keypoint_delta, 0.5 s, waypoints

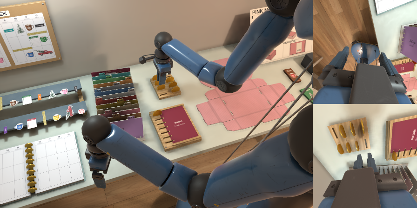R 52 925 924, 0 100 -1, 34 -1 -94, 18. L -135 822 413, 0 100 0, 17 0 99, 94. Base. Camera 1035, 2 77 64, 100 -3 0

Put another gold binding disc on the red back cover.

R504529530500500501500500501 L500500500 B500500500
